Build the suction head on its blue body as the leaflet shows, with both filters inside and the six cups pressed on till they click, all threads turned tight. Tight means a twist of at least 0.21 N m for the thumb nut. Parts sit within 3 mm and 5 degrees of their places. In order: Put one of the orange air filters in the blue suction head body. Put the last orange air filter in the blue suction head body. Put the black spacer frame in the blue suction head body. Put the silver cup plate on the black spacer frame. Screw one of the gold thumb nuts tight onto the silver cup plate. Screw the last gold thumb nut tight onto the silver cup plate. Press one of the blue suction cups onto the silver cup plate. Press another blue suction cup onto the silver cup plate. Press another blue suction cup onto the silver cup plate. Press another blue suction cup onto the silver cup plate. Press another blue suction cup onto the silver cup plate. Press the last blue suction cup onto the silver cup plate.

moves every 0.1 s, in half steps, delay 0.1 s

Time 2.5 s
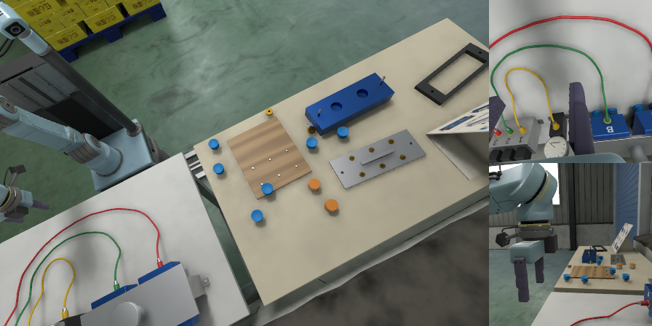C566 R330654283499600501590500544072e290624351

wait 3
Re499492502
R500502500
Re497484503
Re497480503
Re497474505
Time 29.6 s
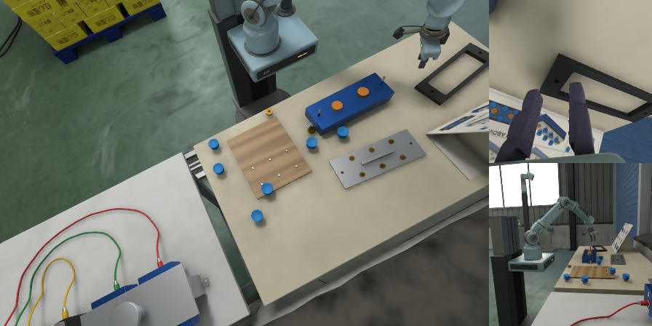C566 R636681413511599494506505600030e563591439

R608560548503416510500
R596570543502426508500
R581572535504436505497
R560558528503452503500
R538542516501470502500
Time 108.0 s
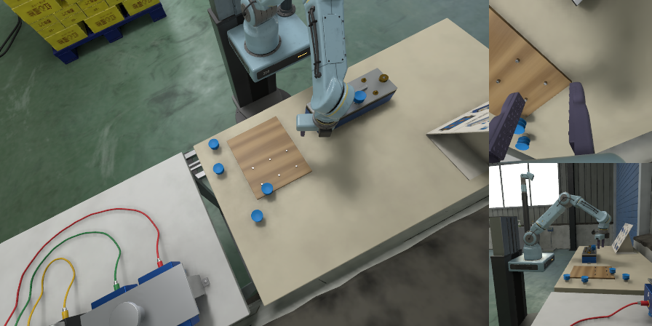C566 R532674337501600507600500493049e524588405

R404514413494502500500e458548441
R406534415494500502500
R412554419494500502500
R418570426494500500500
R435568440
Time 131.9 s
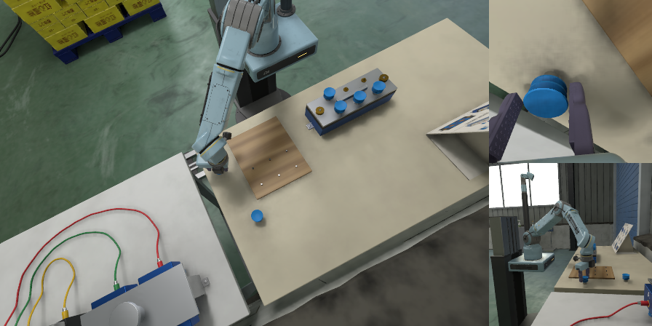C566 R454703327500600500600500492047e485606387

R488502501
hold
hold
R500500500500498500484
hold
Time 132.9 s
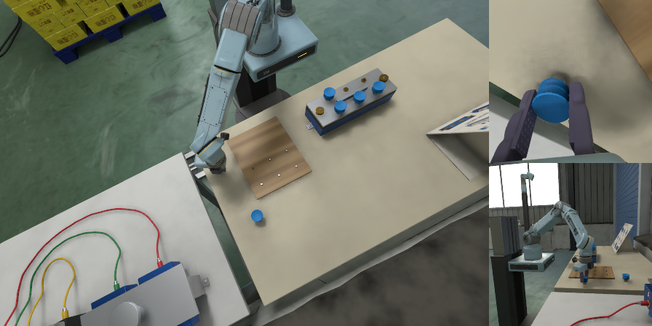C566 R452703327500600500600500493029e484606387

R500500500499500498493
hold
hold
R502500499500500500506
R502500499500500500507
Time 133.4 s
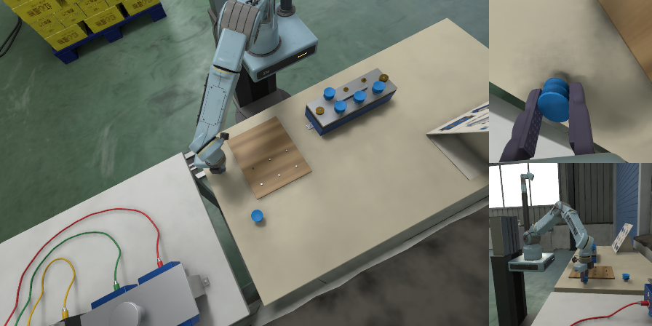C566 R452703327500600500600500493026e484606387

hold
hold
R500490500
R506476505
R525454516
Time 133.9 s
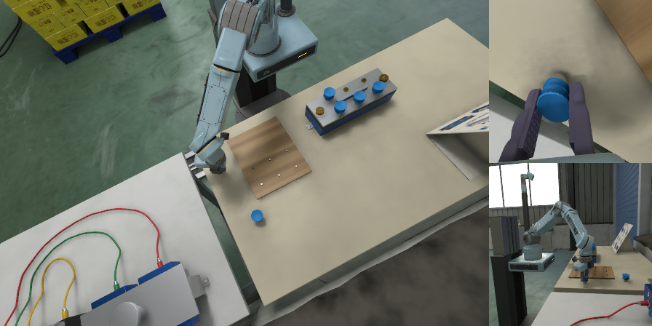C566 R453701327500600500600500493027e484604388

R550434527
R572418541
R588414551
R597412555e569422574
R600416556
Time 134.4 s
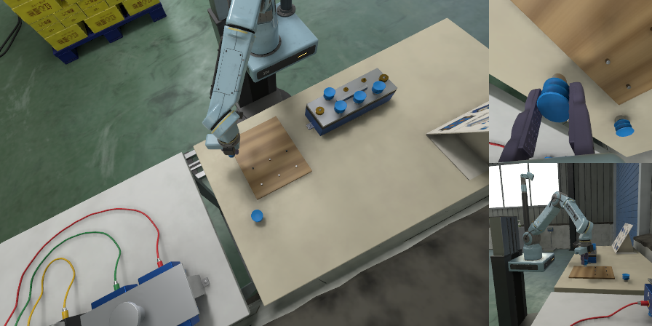C566 R473680338500600499600500493027e499585403

R602430558
R603446562
R610470562
R612488563
R610498564
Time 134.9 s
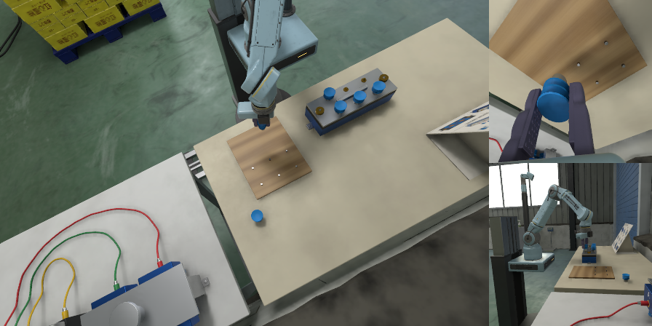C566 R502668354500600499600500493027e512571422

R610500562
R612500563
R610500562
R610500564
R612500563
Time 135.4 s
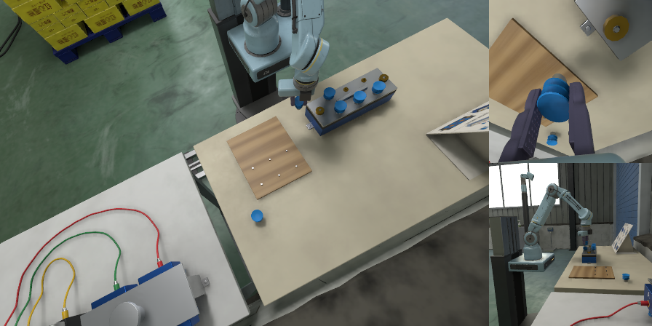C566 R532667370500600499600500493027e522567436

R610500562
R610500564e543500542
R608504562
R603512560
R585532548
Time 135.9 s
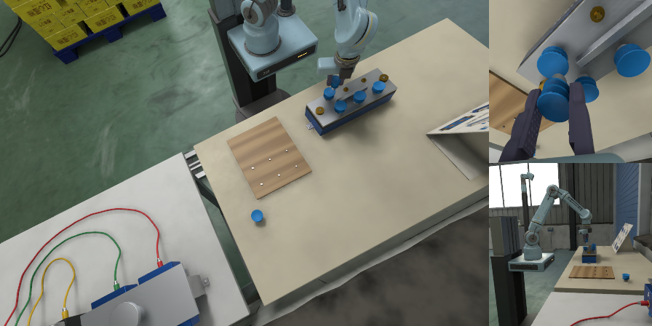C566 R561669387500600499600500493027e534567446

R564548535
R537546518
R514534506
R502520501
R500508500
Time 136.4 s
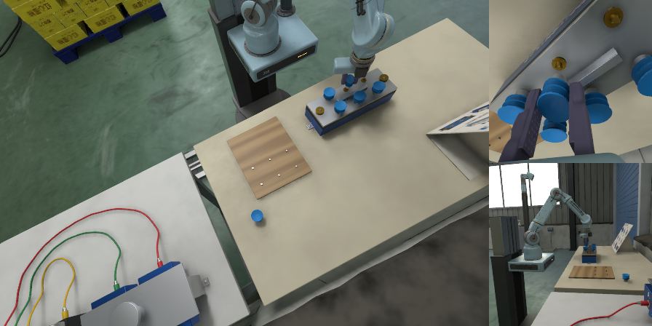C566 R570679391500600499600500493027e542572445

hold
hold
R499504504
R500506506501500502500
R500508508501500504500
R502508508501500504500
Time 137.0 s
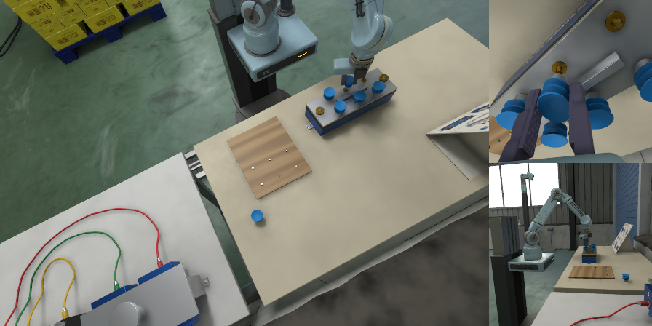C566 R570680392499600500600501493027e542572445

R504508505
R504506501501500502504
R504506501500500500490
R504506501500500500490
R502506499500500500490
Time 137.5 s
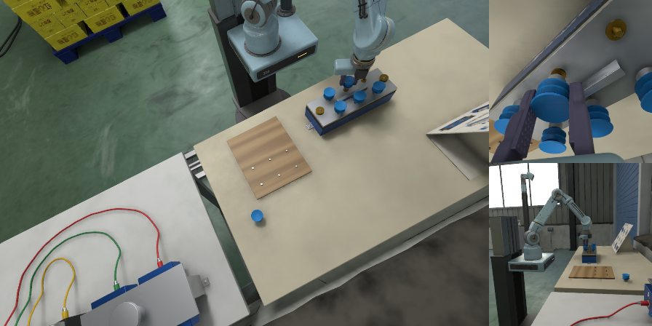C566 R571682393498600500600502493033e544573445

R502508499500500500490
R501512502
R500516500
R500522500
R500526500
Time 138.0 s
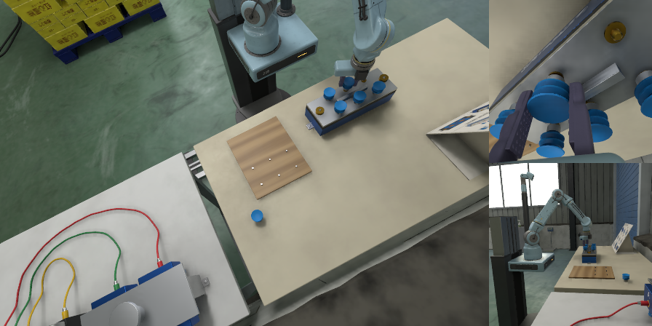C566 R572683393497600500600503493036e545574444

R500524500
R498516501
R501508502
R501500502
R501498502
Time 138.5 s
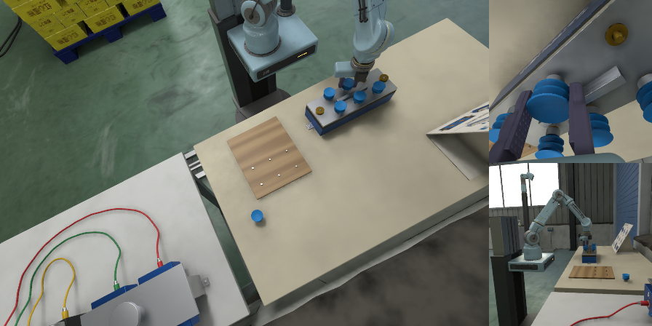C566 R572684393497600500600503493037e545575444

hold
hold
R500498500502502499512
hold
R500498500500500500500
hold
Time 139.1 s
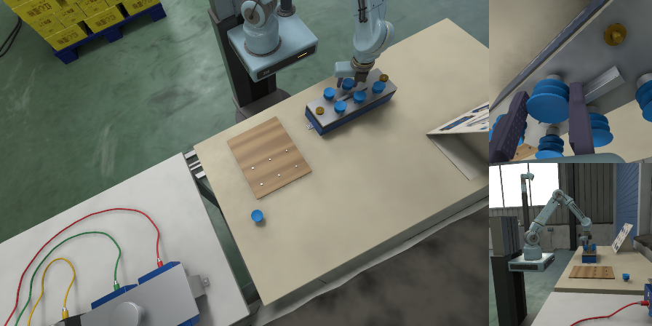C566 R572684393498600501600502492049e545574443

R500496500
R502492499
R502480499
R501464498
R489458482
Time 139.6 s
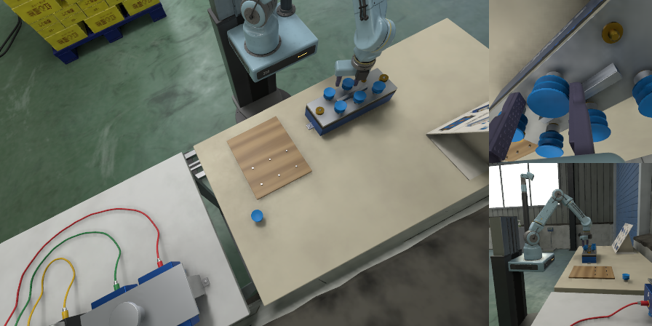C566 R572681393497600500600503493049e543573445

R472464460496500499500
R451478433494500500500
R434490411494500500500
R422498396492500500500
R419502394490500501500
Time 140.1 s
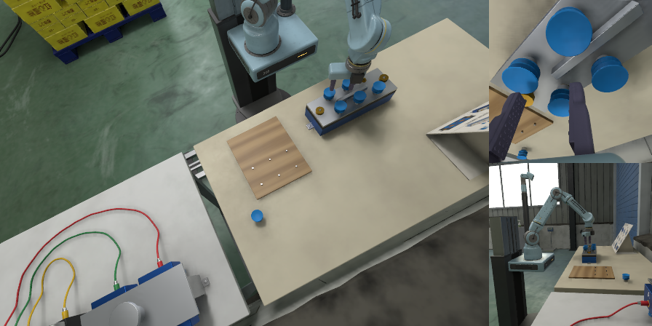C566 R560674377498600496600502493049e537572437

R421500394490500501500
R421500394492500500500
R421500394491500498500
R421498394489500499500
R421500394490500501503
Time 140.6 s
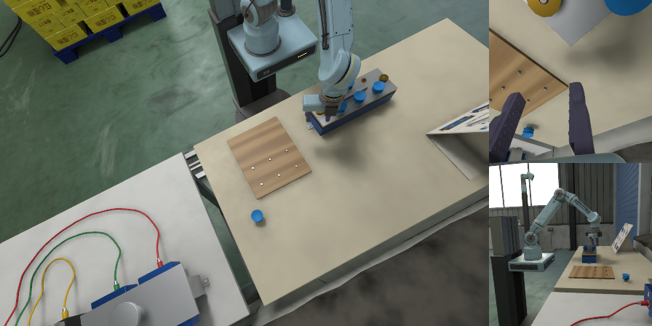C566 R538674348498599488600501493049e529578420

R422500396490500501503e471536438
R421500394490500501500e469540436
R421498392489502499500e462544434
R422502396491500498500
R422508396490500501500
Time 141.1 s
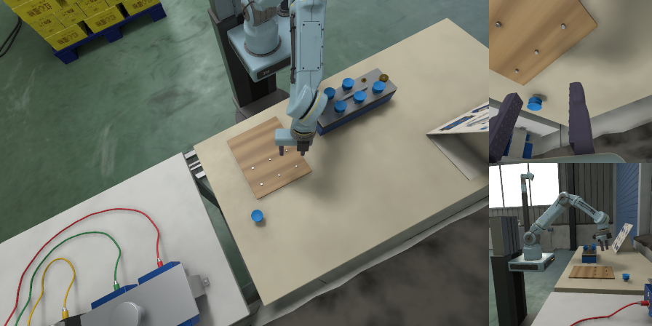C566 R516674320498598479600501492052e519589402

R422524396490500501500
R427546398491500498500
R430564404491500498500
R434576411492500500500
R450570429492500500500
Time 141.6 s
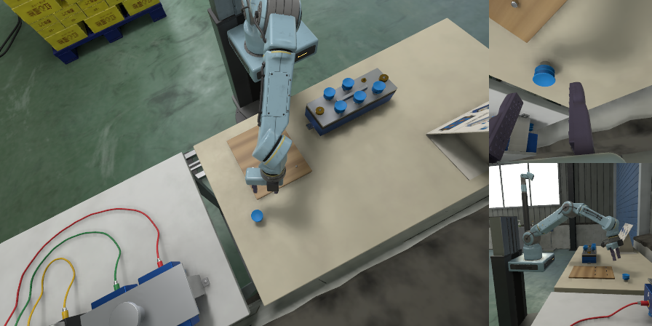C566 R495685293498596472600500493052e504614383

R468552453
R486528475496502499500
R497512490
R501504498
hold
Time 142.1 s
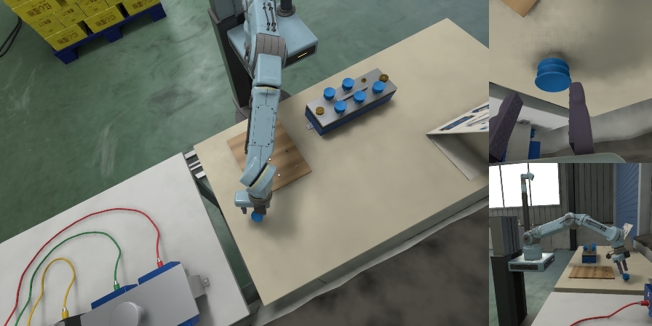C566 R488695284497595469600500492052e500624379

hold
hold
hold
R501506496
R502514493
R504528491
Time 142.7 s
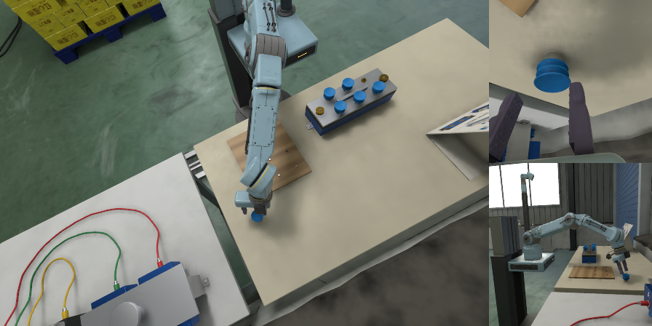C566 R489695284498595469600500492052e500626378

R504536491
R502532493
R499522496500500500489
R492510500
R484508503
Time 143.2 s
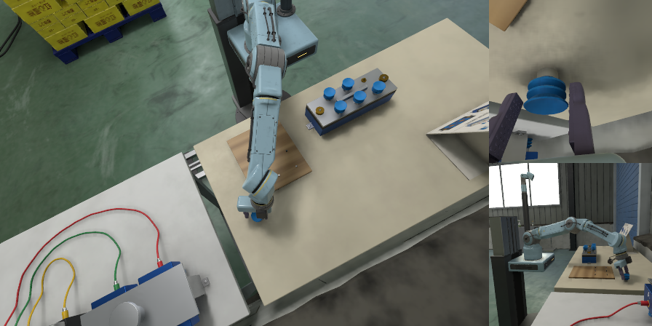C566 R489703282497595469600500492049e499632376

hold
R496502499
hold
R498500501500500500484
hold
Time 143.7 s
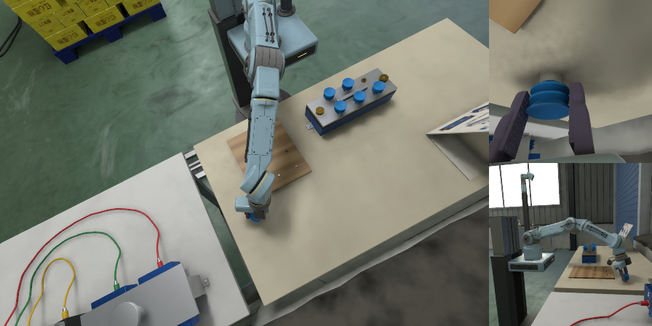C566 R487703282498595469600500492040e498632376

hold
hold
hold
hold
R500500500500500500494
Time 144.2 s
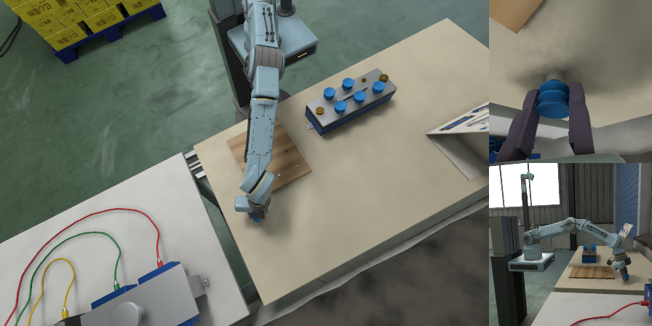C566 R487703282498595469600500492028e498632376

hold
hold
hold
R500500500500500500507
hold
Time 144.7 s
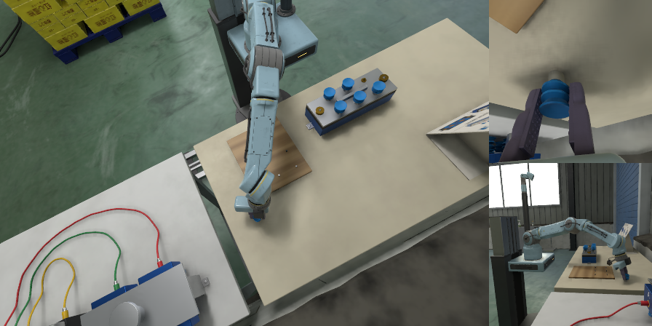C566 R487703282498595469600500492027e498632376

hold
R502490501
R506476505500500500506
R519452522500498500500
R535432542
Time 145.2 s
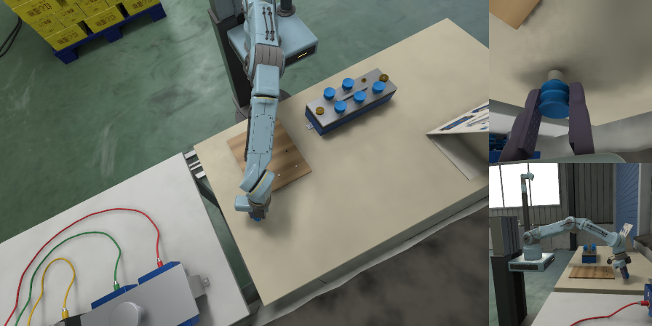C566 R488700283498595469600500492027e500626378

R554416565
R565414579502498499500
R571412586
R574412589501498502500
R577428592501498502500
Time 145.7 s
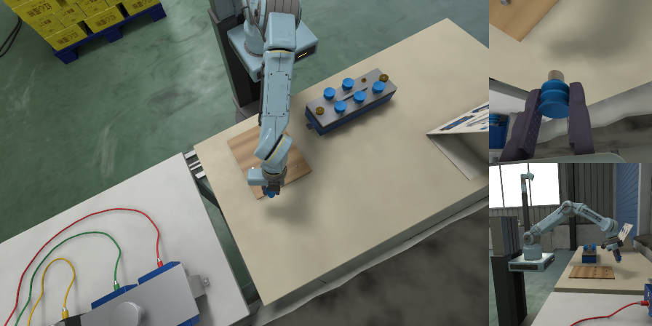C566 R504677302499595469600499494027e513595396

R577448594502496499500
R577470594
R580486597e550450577
R583498599502498501500
R582502597
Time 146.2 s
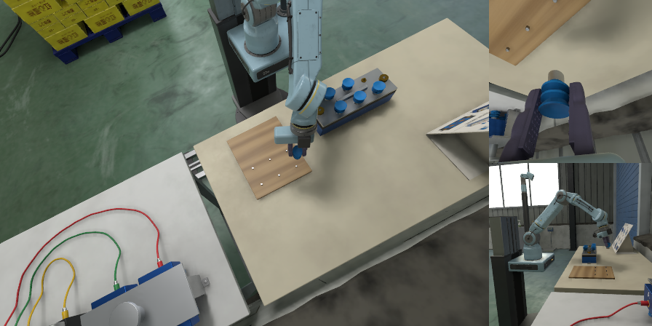C566 R525667327499595469600500496027e525578417

R580500595500498500500
R580500597500496500500
R581500599
R582502597502498499500
R582502597500498500500
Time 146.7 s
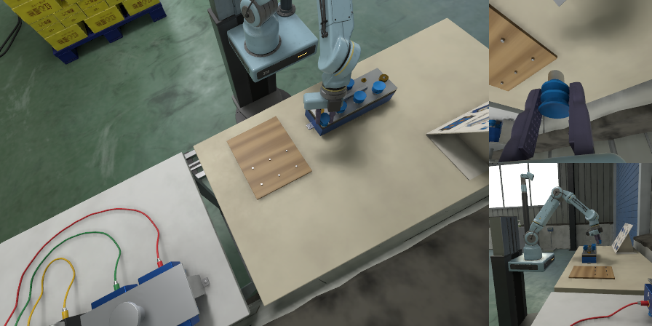C566 R548667353500595469600500499027e534571437

R580500597500496500500
R580500597
R580502597502498499500
R580506595
R577514594500498500500
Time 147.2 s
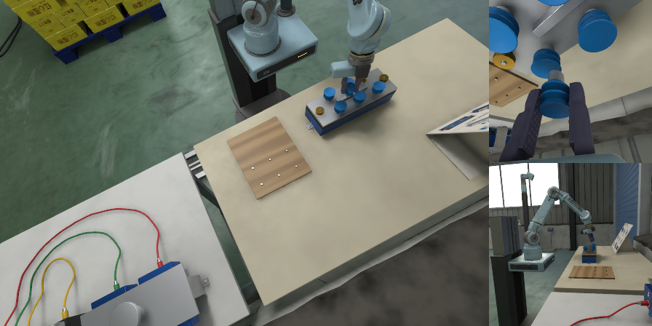C566 R570667380501595469600500501027e542569455

R574534589501496502500
R567548579
R547546553
R526532532
R510518514
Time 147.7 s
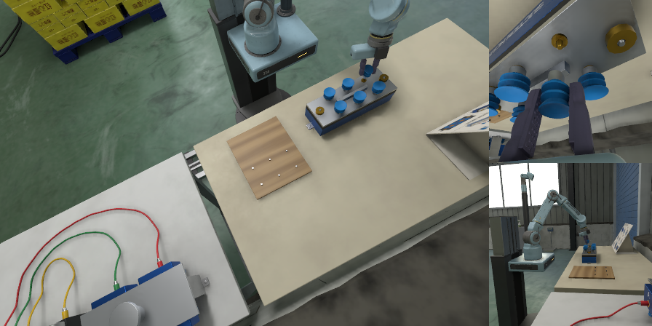C566 R587677399500595469600501503028e552573465

R503508503
R499502498500498500490
R499500498500498500490
R500500500500500500490
R500500500500500500490
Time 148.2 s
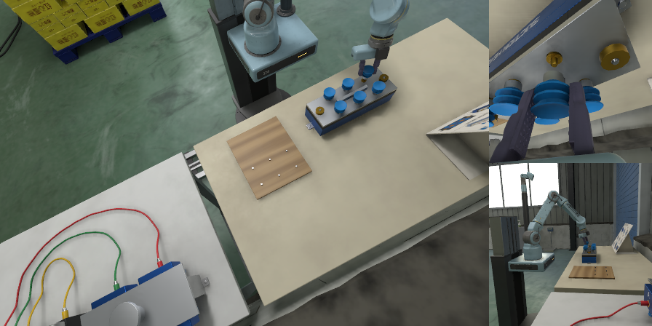C566 R588679400501595469600500503034e553574464

hold
hold
R502504506
R505510509
R504510507
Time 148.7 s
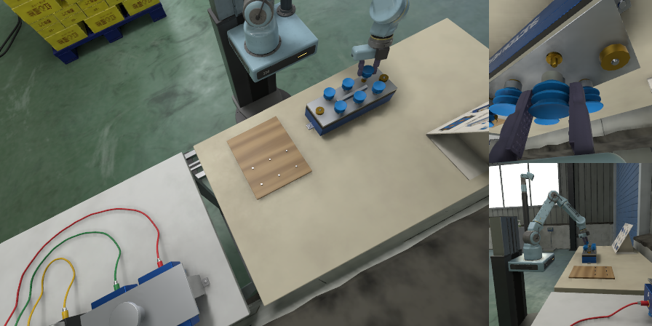C566 R588679401501595469600500504036e553574465

R503508503
hold
R500504500
R500508500
R500510500
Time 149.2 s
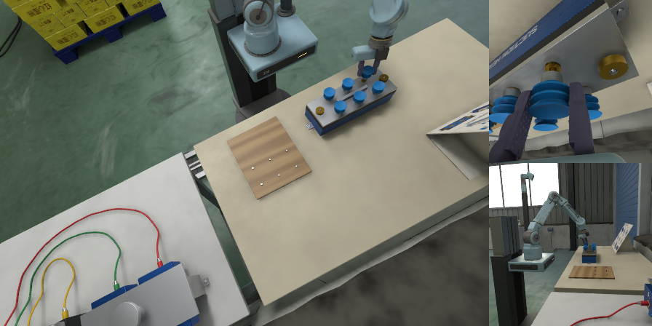C566 R588681401501595469600500504036e554575465

R502512499
R500516500
R500520500
R499524498
R499522498
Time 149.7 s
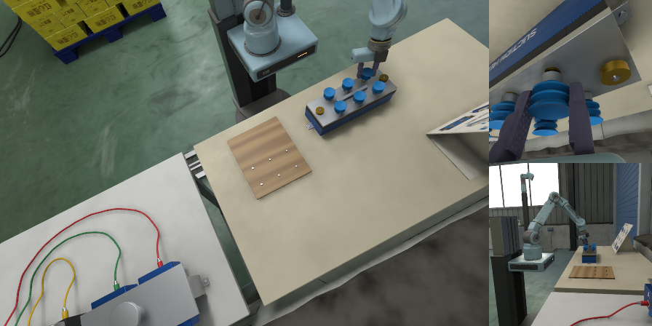C566 R588684401500595469600501504036e556577464

R500514500
R501506502
R501496502
hold
R501494502
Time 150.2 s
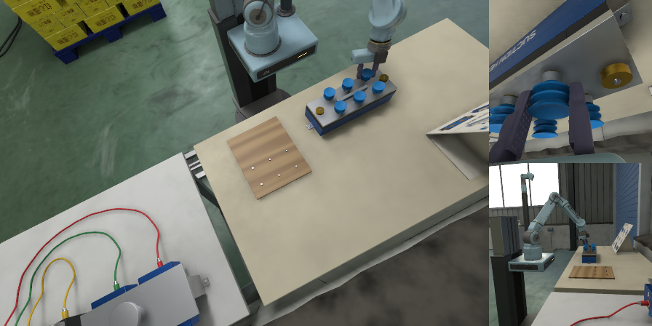C566 R588684401501595469600501504036e556576464

hold
hold
R501496502500502500513
hold
hold
hold
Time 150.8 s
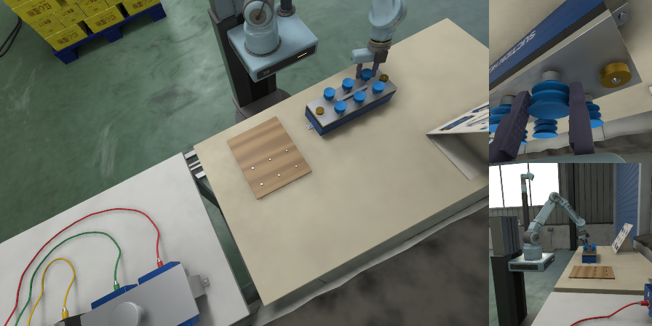C566 R589683401501595469600500503050e556576464

R500498500
R502494499
R502482501
R502468501
R501452502500500500503
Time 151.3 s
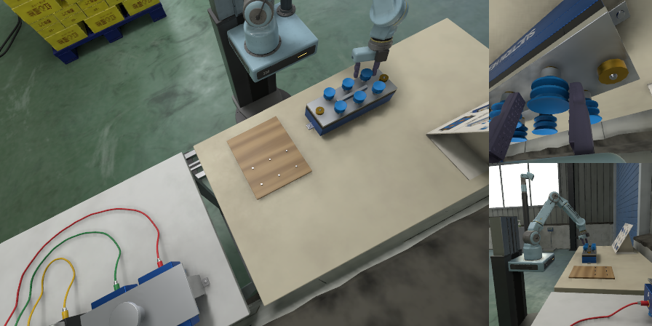C566 R589681401501595469600500503049e554575466

R497436503501500502503e467476522
R486424510501500502509e453468526
R476418517e438460529
R465418523500500500510e429458527
R462424526
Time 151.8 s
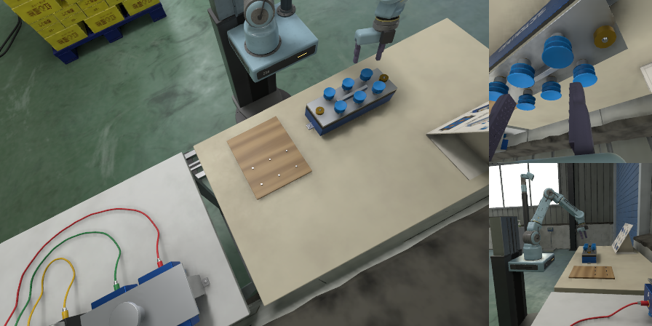C566 R585661404500595469600501503062e539565472

R467438524500500500506
R478458517
R490478509
R497492503
hold
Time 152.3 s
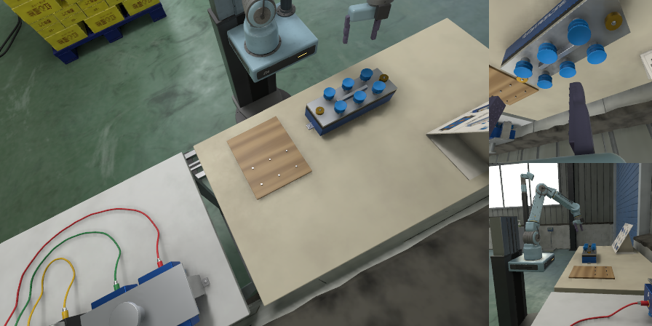C566 R579649409500595469600501503072e528560475

hold
hold
hold
hold
hold
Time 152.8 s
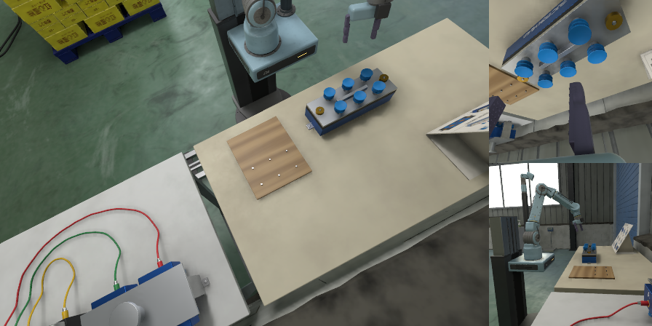C566 R579649409500595469600501503072e528560475

hold
hold
hold
hold
hold
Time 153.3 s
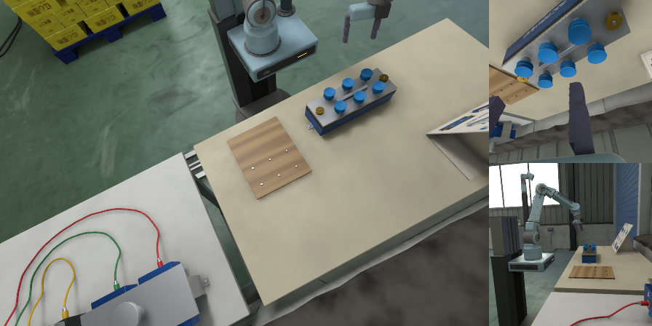C566 R579649409500595469600501503072e528560475

done
